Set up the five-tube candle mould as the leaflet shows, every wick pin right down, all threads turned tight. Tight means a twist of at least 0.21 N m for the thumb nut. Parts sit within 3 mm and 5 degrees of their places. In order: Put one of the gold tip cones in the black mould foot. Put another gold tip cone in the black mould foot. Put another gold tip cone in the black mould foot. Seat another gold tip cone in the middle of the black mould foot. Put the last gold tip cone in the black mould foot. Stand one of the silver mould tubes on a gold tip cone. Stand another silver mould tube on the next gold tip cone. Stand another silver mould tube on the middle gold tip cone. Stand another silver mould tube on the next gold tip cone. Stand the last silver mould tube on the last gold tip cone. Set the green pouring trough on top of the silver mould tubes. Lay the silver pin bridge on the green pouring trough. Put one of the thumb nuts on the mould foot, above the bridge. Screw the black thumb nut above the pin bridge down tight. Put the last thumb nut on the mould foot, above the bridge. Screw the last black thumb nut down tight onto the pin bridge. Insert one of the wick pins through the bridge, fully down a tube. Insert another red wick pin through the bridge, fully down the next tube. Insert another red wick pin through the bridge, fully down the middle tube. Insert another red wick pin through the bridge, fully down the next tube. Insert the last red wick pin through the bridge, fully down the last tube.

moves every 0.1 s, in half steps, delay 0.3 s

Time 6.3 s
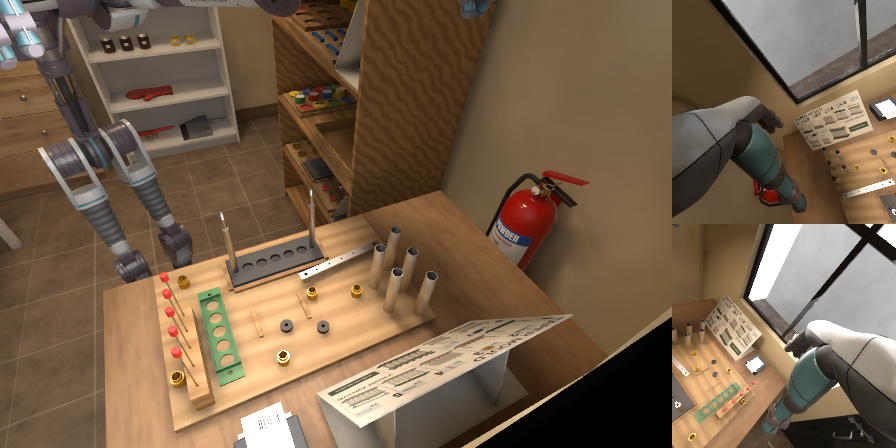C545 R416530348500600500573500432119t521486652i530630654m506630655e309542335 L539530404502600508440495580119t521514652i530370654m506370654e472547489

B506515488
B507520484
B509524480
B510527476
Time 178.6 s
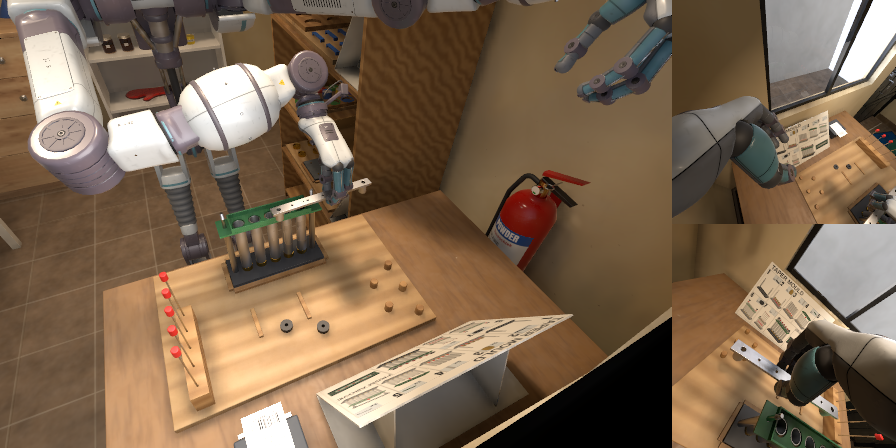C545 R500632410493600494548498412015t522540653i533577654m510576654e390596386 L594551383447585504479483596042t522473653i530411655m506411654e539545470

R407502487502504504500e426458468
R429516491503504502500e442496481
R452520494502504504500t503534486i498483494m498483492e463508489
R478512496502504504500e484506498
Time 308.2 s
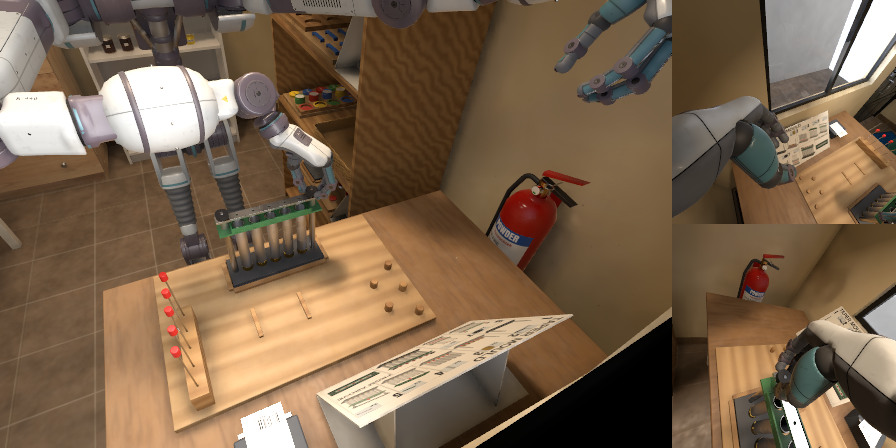C545 R490639419500600501594500465020t521537653i534576654m509578654e365575371 L594551383447585504479483596042t522473653i530411655m506411654e539545470

R499496502498538503500t502508498i499496499m500496499
R499498502498512503500t501500500i500501500m500499500
R500498500499492502500m500500499
R500498500499478502500t500499500i500501500m500501500
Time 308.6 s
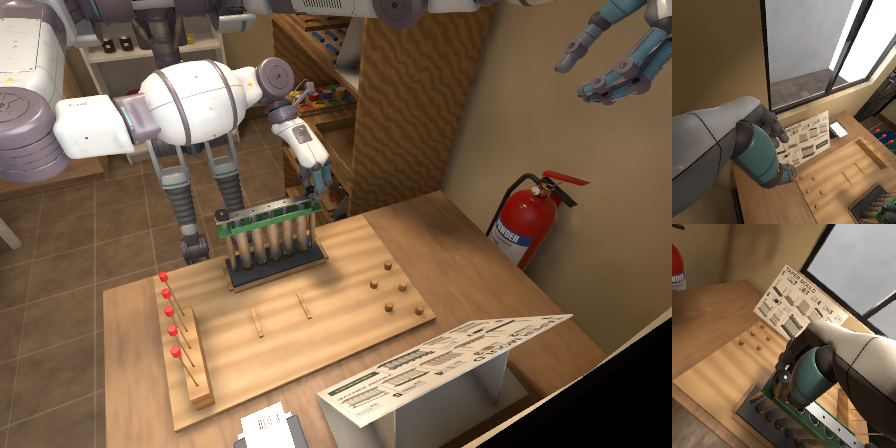C545 R490639419501600501556500417020t521537653i534575654m509578654e379581376 L594551383447585504479483596042t522473653i530411655m506411654e539545470

R499500502499454502500i500501500e459478481
R499500502500420503500t500499500i500501500m500502500
R497500498502402501500t500496500i500505500m500505500e418466470
R495500496503402500500t500495500i500507500m500506500
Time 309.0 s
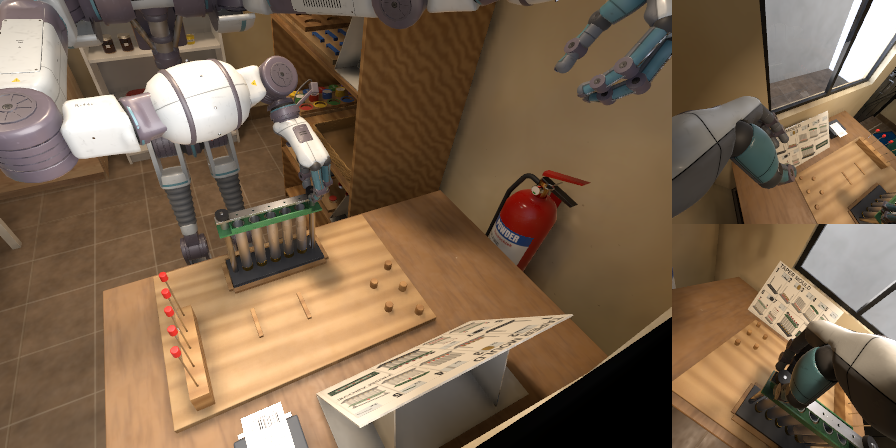C545 R490639419500600500557500418023t521535653i534577655m509579654e379581377 L594551383447585504479483596042t522473653i530411655m506411654e539545470

R497500498503410500500t500497500m500504500e443464482
R498500499503420500500t500499500m500501500e467446487
R501500498503430500500t500501500
R501500498504436501500
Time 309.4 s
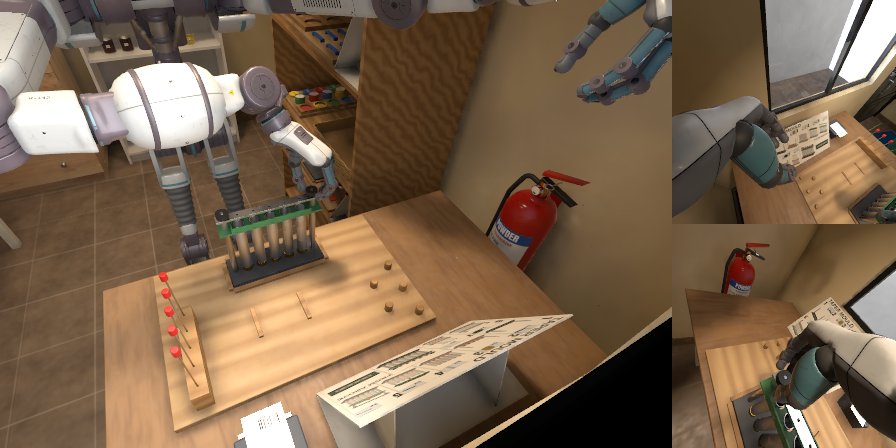C545 R490639419499600499595501467031t521531653i534582655m509584655e366574371 L594551383447585504479482596042t522473653i530411655m506411654e539546470

R500500497504438501500
R500500497503438500500
R500500500503438500500
R499502502503440502500t500502500i500497500m500497500e517566511
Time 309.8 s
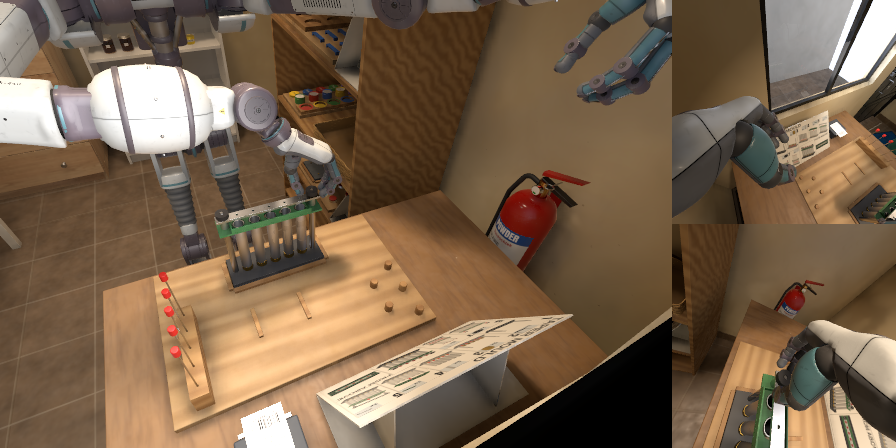C545 R490639419499600499598501520034t521531653i534585655m509585655e362565370 L594551383447585504479482596042t522473653i530411655m506411654e539546470

R500500500503450502500t500505500i500494500m500495500
R499502502502462501500m500495500
R502500501t500504500i500494500m500495500
R500502503502502501500t500499500i500499500m500499500
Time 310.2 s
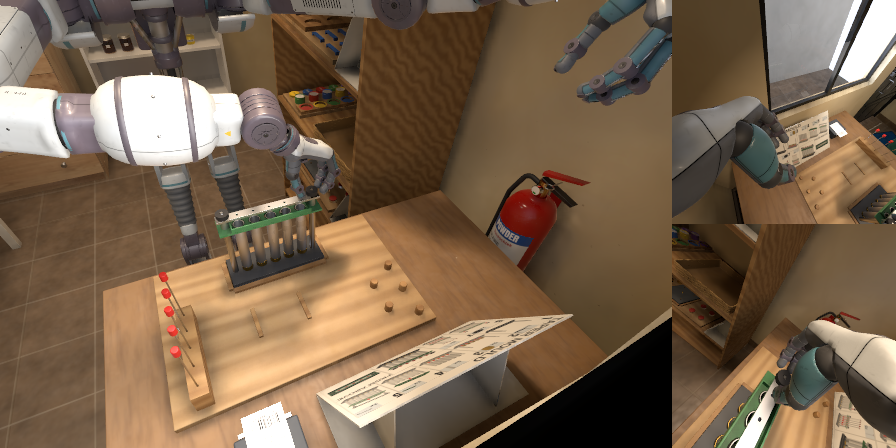C545 R490638419500600499580500561033t521531653i534584655m509585655e364571371 L594551383447585504479483596042t522473653i530411655m506411654e539546470

R500502500502518501500t500506499i499497499m500498499
R500502500500532500500t501513497i499495498m500496498
R500500500500548500500t502518495i499492497m499493497
R500500500501558498500
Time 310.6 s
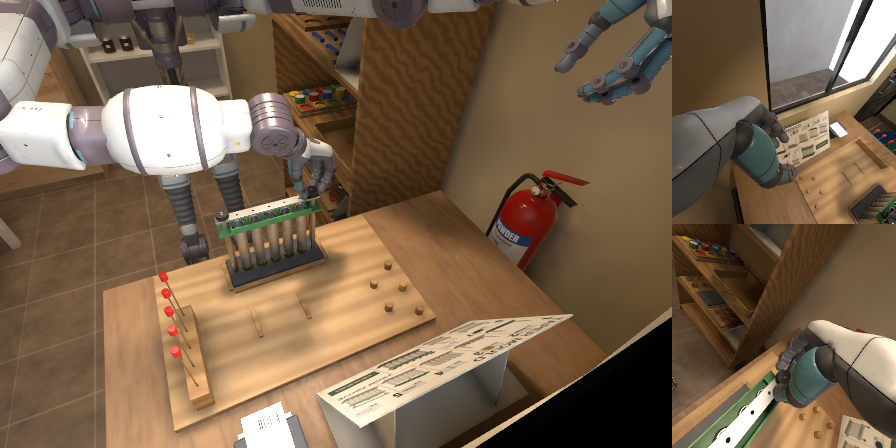C545 R490639419500600500570500572024t521534653i534578655m509579655e366575372 L594551383447585504479483596042t522473653i530411655m506411654e539546470

R502498501500562497500t503517495i499491498m499492497e479482494
R502498501498564499500
R502498501500566500500
R502498501500566497500
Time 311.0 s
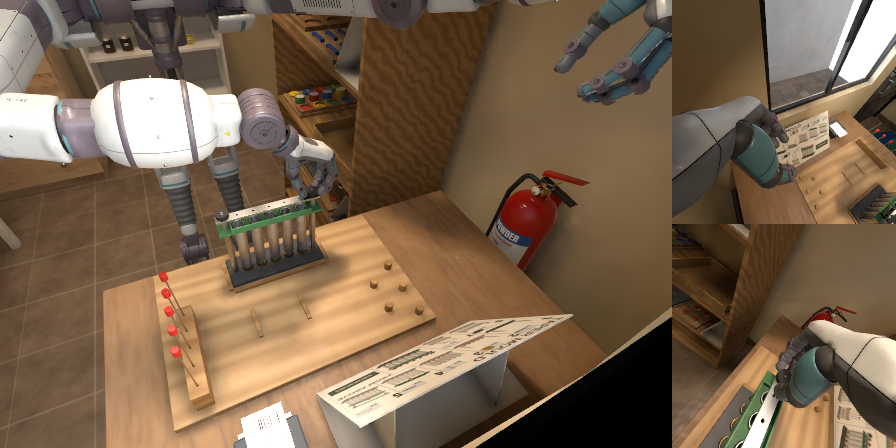C545 R490639419499600500589500546020t521537653i534577654m509578654e362571370 L594551383447585504479483596042t522473653i530411655m506411654e539546470

R502498501500570497500
R502498501498578499500
R502498501498586499500e551530516
R502498501498596499500
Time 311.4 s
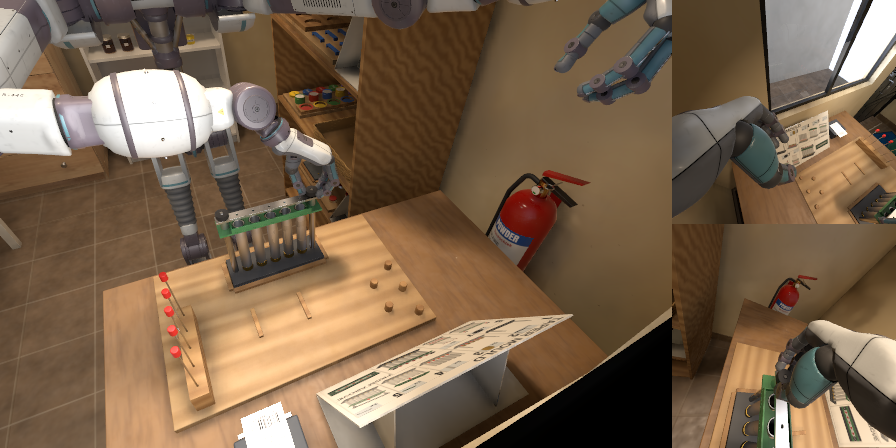C545 R490639419499600501600501501020t521537653i534577655m509578654e361572370 L594551383447585504479483596042t522473653i530411655m506411654e539545470

R502498501497600500500e588528530
R502496501499580502500
R502496501498552503500
R500496500498526503500
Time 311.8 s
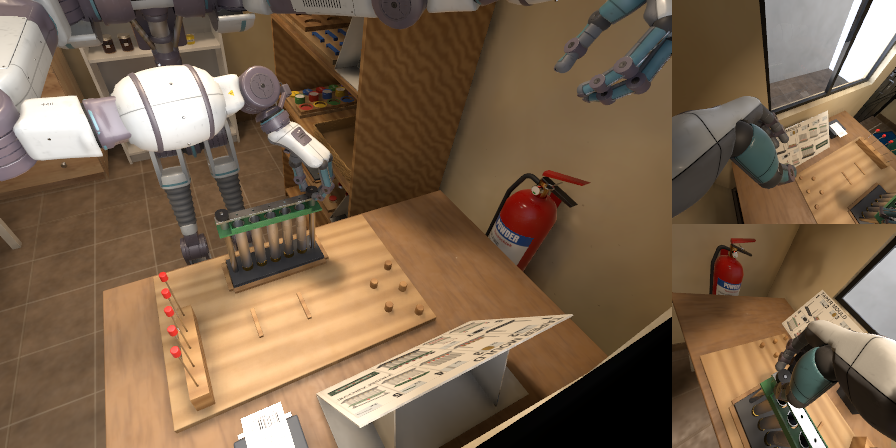C545 R490639419501600501582500442020t521537653i534577655m509578654e369579373 L594551383447585504479483596042t522473653i530411655m506411654e539545470

hold
hold
R500496500499500502500
Rt502513497i498493498m500494498
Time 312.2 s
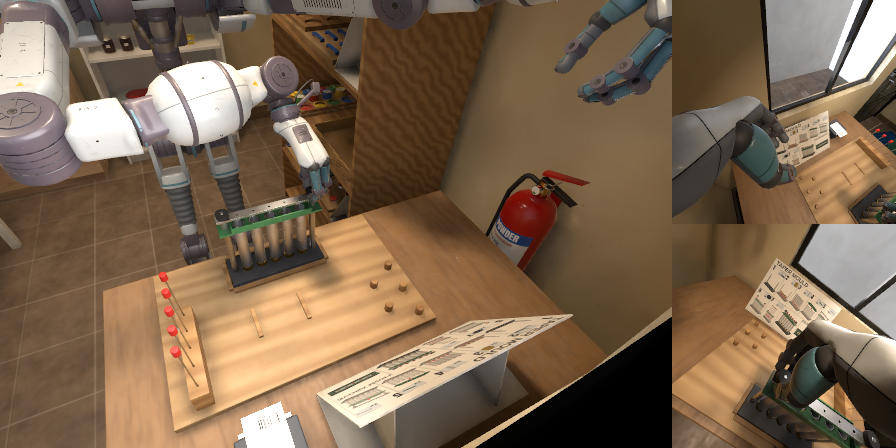C545 R490639419501600501551500414020t521537653i534576655m508578654e380584377 L594551383447585504479483596042t522473653i530411655m506411654e539546470

R500498500t501504499i499498499m500498499
R500498500500494500500t500499500i500501500m500501500
R499498502500484500500
R499498502500468500500i500501500m500501500e471480485
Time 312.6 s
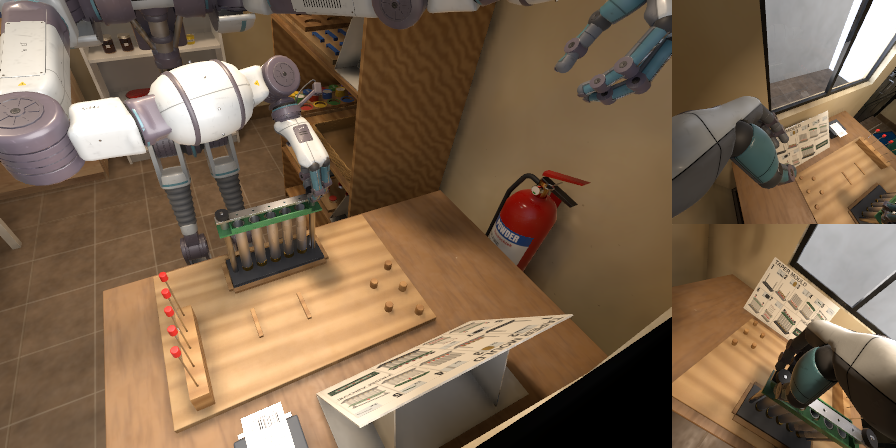C545 R490639419500600500550500414020t521537653i534577655m509578654e381584378 L594551383447585504479483596042t522473653i530411655m506411654e539546470

R498500499500436503500t500499500i500501500m500501500
R498500499502408501500t500497500i500503500m500503500e420468469
R497502498503402500500t500495500i500504500m500505500
R497500498501406498500t500497500e433466479
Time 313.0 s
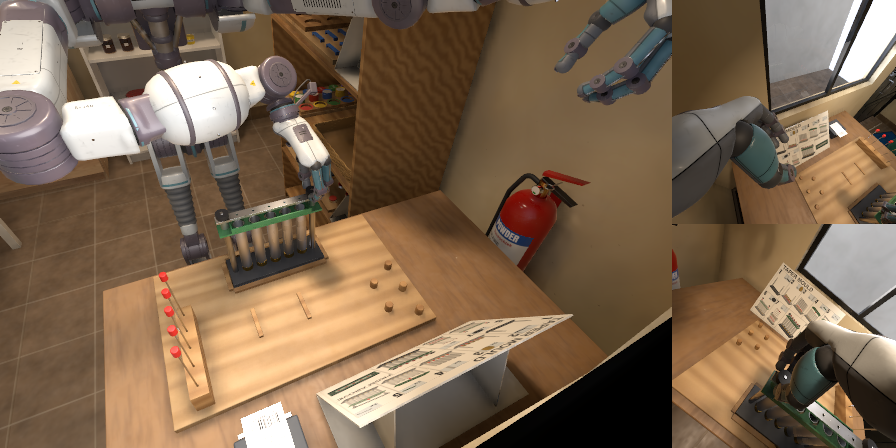C545 R490639419500600500560500420024t521535653i534578655m508579654e378582376 L594551383447585504479483596042t522473653i530411655m506411654e539546470

R498498499501414498500t500499500i500504500m500502500e455454486
R500498500503426500500e474444491
R500502500504434501500t501501500
R501502498504436501500
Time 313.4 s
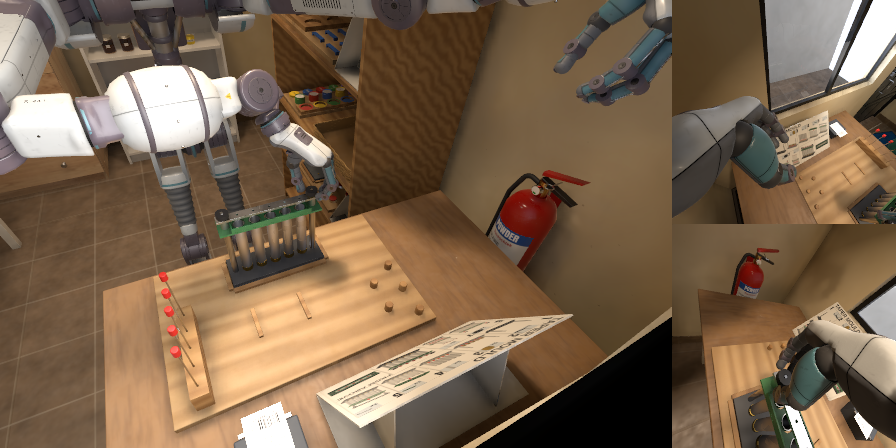C545 R490639419499600499597501475032t521531653i534582655m508584654e364574371 L594551383447585504479482596042t522473653i530411655m506411654e539546470

R500500497503438500500t501500500
R500500497503438500500
R500500500503438500500i500498500e517558508
R500500503503444502500t500504500i500495500m501496500e520568510
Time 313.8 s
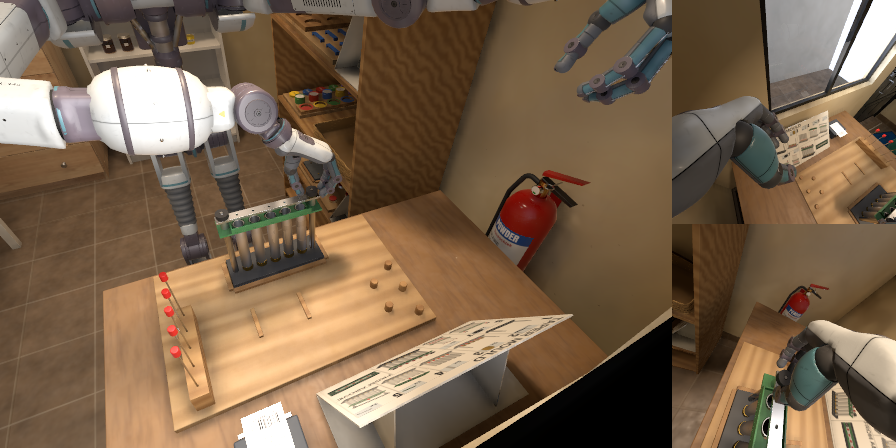C545 R490639419499600499597501526033t521531653i534585655m508584654e362565370 L594551383447585504479483596042t522473653i530411655m506411654e539545470

R499504502503454502500i500494500
R500500500502472501500i500494500m500495500
R500502500500492500500t500503500m500495500
R500500500499510502500t500499500i499499500m499500500
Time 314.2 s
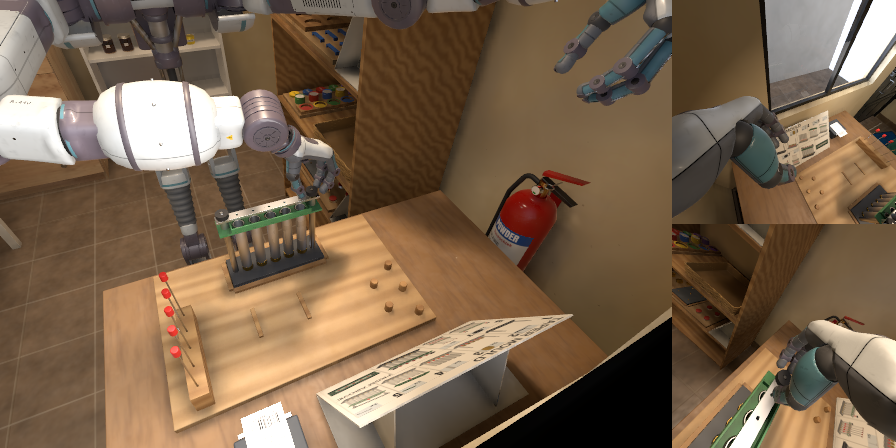C545 R490639419500600500577500564031t522532653i534583655m509584654e364574371 L594552383447585504479482596042t522473653i530411655m506411654e539546470

R500500500500526500500t500507499i499497499m500498499
R500500500500542500500t501513496i499494497m500495497
R500500500500556500500t502515496i499493497m500494497e476464492
R502500501501562498500t502515496i499492498m500494498e478476493
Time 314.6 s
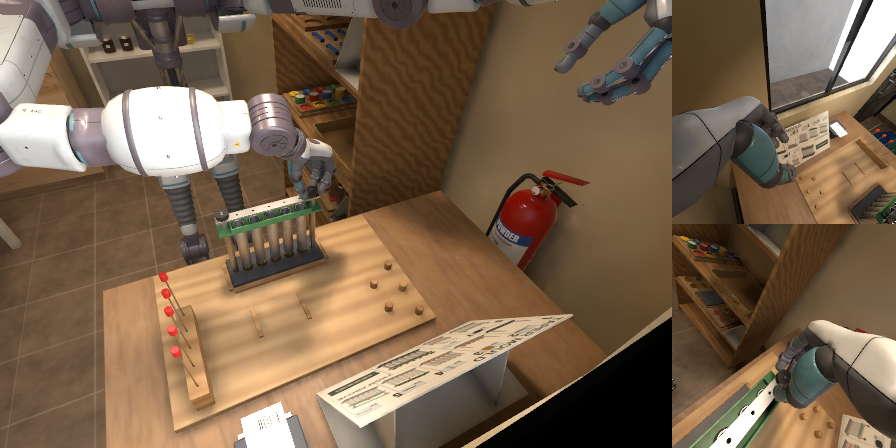C545 R490639419500600500570500571023t521535653i534577655m509579655e366576372 L594551383447585504479483596042t522473653i530411655m506411654e539546470

R500498500500564497500e481494495
R499500502501566498500t502516496i498491498m499494498
R502500501498566499500i498490497m499492497
R502498501498568499500
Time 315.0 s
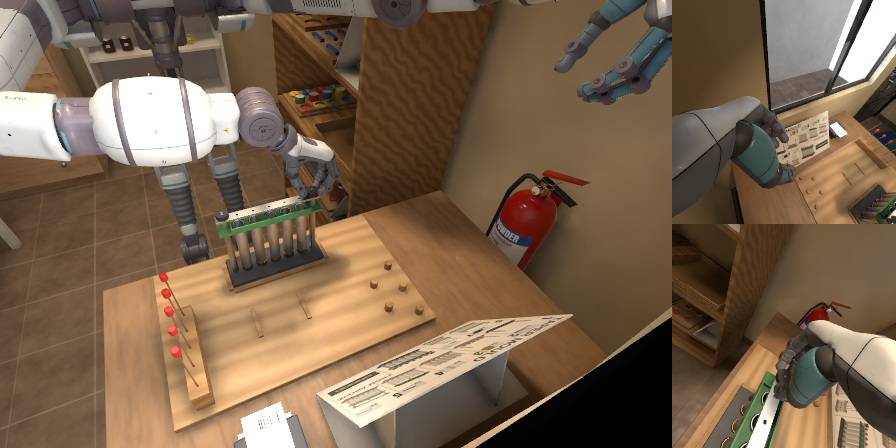C545 R490639419499600500591501540020t521537652i534577654m509578653e362571370 L594551383447585504479483596042t522473653i530411655m506411654e539545470

R502498501498576499500
R502498501498584499500e540530513
R502498501498592499500
R502498501497600500500e584530529
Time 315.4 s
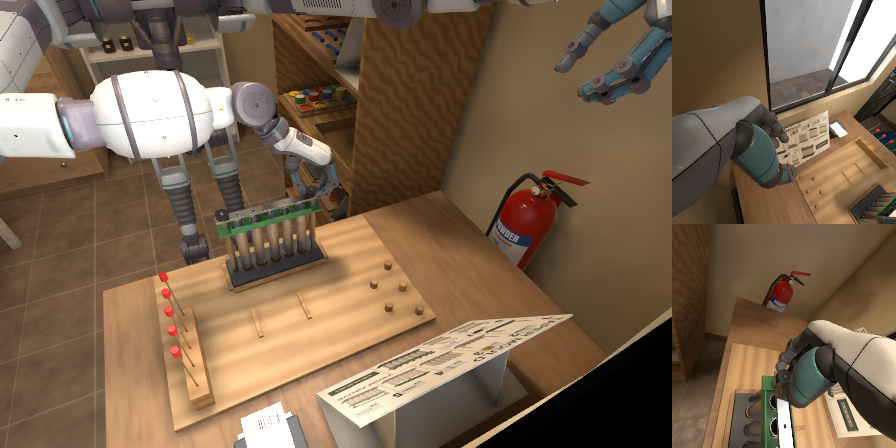C545 R490639419500600500600501493019t521537653i534576655m508577654e361574370 L594551383447585504479483596042t522473653i530411655m506411654e539546470

R502498501497590500500
R502496501497564500500i499491497m500494498
R499496502499534502500t501508498i499496499m500497499e539506515
R499498502498510503500t501500500i500501500m500500499
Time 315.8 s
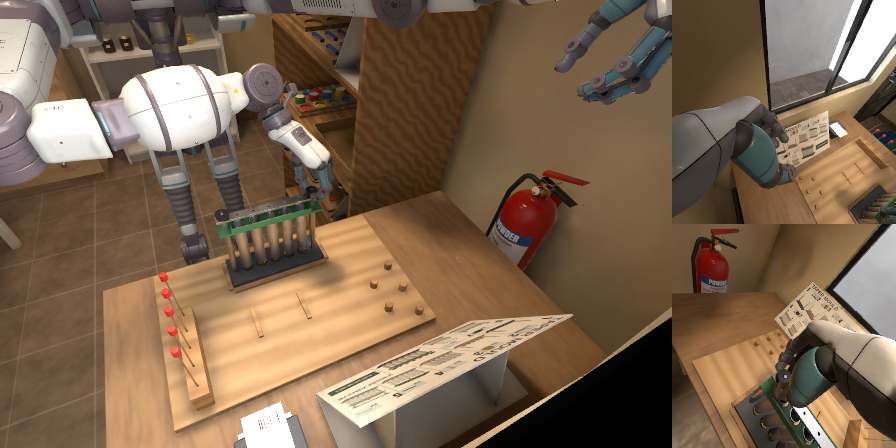C545 R490639419501600501574501433019t522537653i534576655m508577654e372582374 L594551383447585504479483596042t522473653i530411655m506411654e539545470

R500498500498490503500m500500499
R500498500499476502500t501499500i500501500m500501500
R500500500499450502500i500501500m500501500
R499500502499418502500t500499500i500502500m500502500e428470472
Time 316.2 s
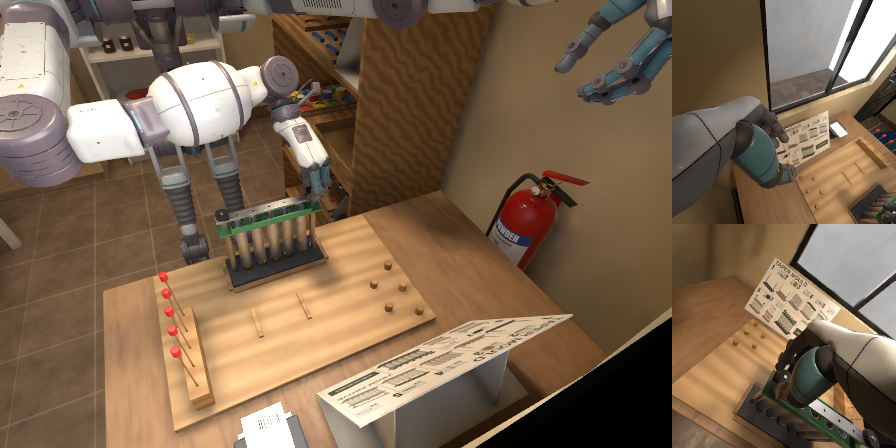C545 R490639419501600501551500414020t521537653i534577655m508578654e380584378 L594551383447585504479483596042t522473653i530411655m506411654e539546470

R497500500502402501500t500496500i500505500m500505500
R497498498503404500500i500504500e425464476
R497502498503410500500m500502500
R500500497503420500500i500503500m500501500e468446486
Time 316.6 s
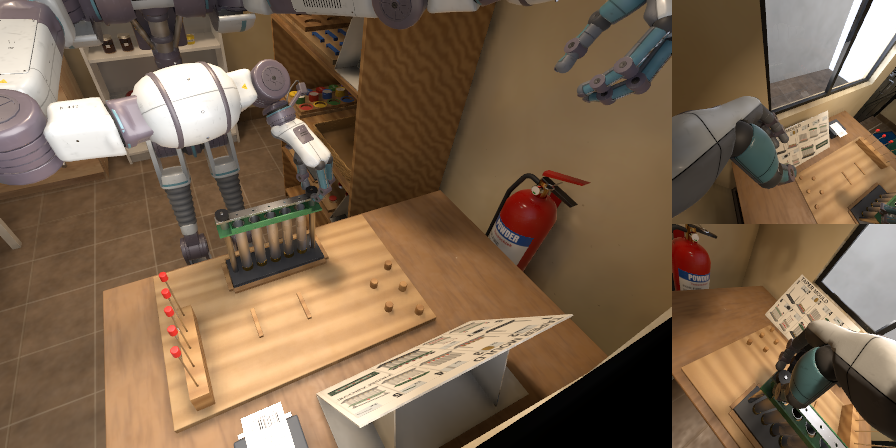C545 R490639419499600499578500438024t522535653i534578655m508580654e372580374 L594551383447585504479483596042t522473653i530411655m506411654e539546470

R501500498503430500500
R501498498503434500500m501501501
R498502499504436501500
R500500497504438501500
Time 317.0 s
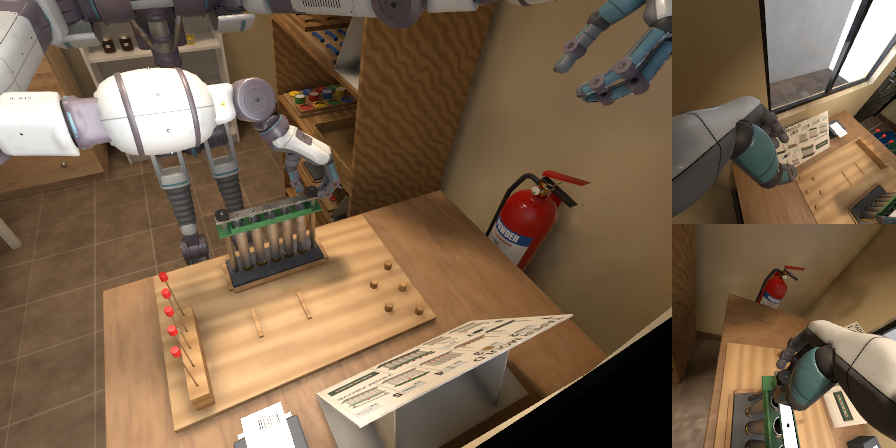C545 R490639419499600498600501498031t522531653i534583655m508584654e362571370 L594551383447585504479482596042t522473653i530411655m506411654e539546470

R501500498504438501500t499500500
R500500500502442501500t499503500i500497500m500497500e521546509
R500500500502452501500t499505500i500495500m500494500
R500500503502466501500i500495500
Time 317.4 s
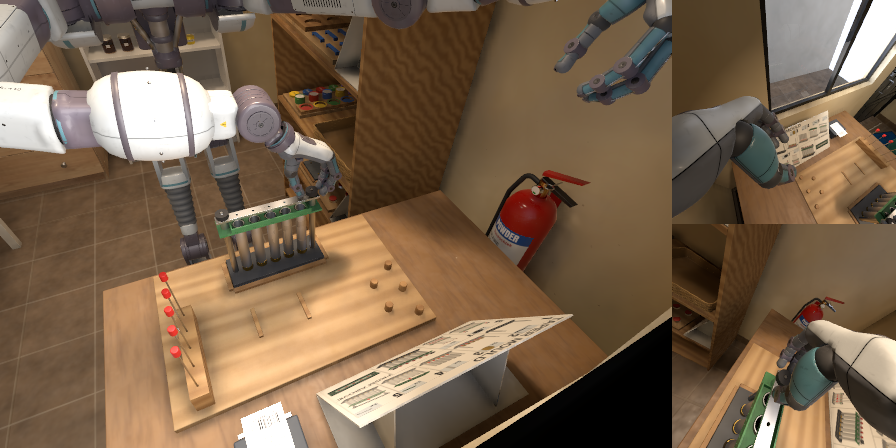C545 R490639419500600499590501544033t522531653i534584655m509585655e362568370 L594551383447585504479483596042t522473653i530411655m506411654e539545470

R500500503t500504500i500495500m500494500
R499502502502504501500t500499500i500499500m500499500
R498502499502522501500t501506498i499498499m500497498
R498502499500536500500t501513497i499495498m499494497
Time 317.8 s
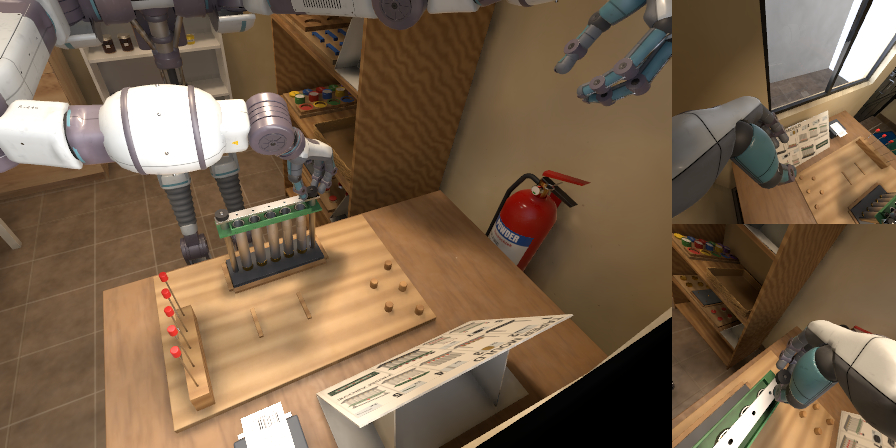C545 R490639419501600500569500572025t521535653i534580655m509580655e366575372 L594551383447585504479483596042t522473653i530411655m506411654e539546470

R500500500500550500500t502518495i499493497m499491496e477462490
R500500503500560500500t502515496i499493498e479464491
R502498501500564497500t503515496i499493498m500491497e479486494
R502498501500564497500
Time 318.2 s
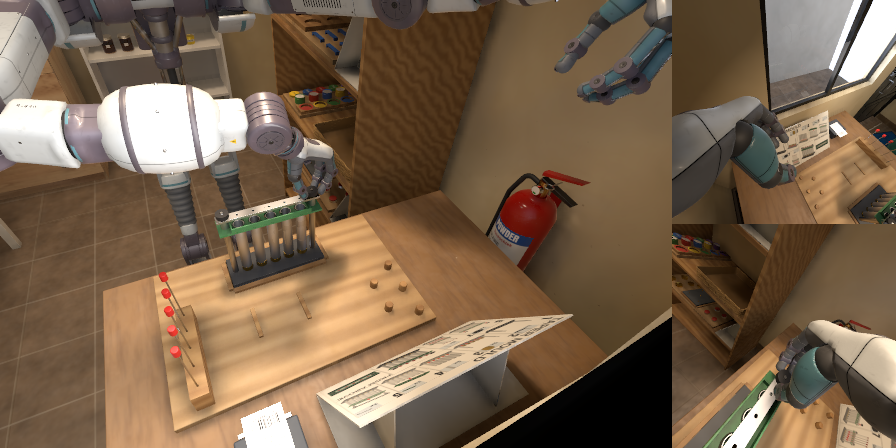C545 R490639419500600500578500562021t521537652i533577654m509579654e364574371 L594551383447585504479483596042t522473653i530411655m506411654e539546470

R502498501500566497500
R502498501498566499500
R502498501498572499500
R502498501500582497500
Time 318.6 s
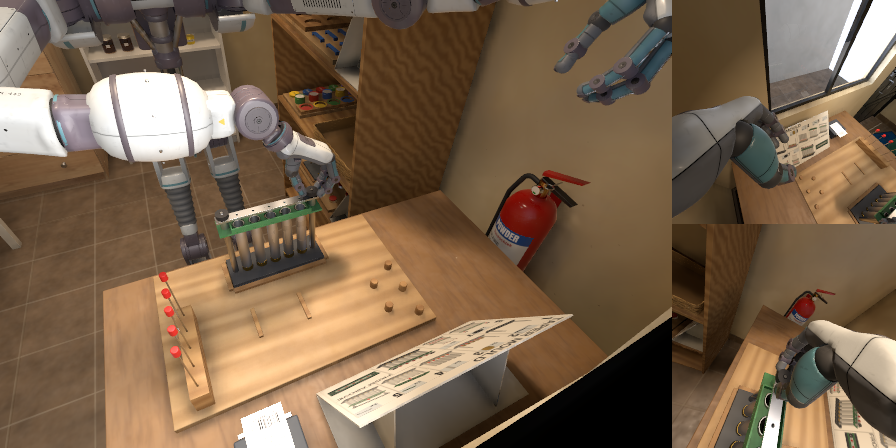C545 R490639419499600500597501522019t521538652i534576654m509578654e361569370 L594551383447585504479482596042t522473653i530411655m506411654e539546470

R502498501500590497500e549534518
R502498501498598499500
R503496502497596500500e587526531
R502496504497574500500
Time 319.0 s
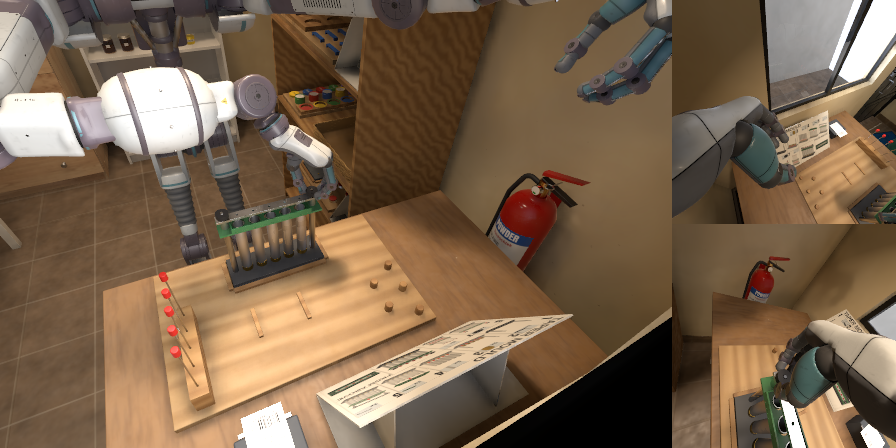C545 R490639419500600501595501470019t521537653i534576654m509578654e364576371 L594551383447585504479483596042t522473653i530411655m506411654e539546470

R500496503496546502500
R500496503496522502500
hold
hold
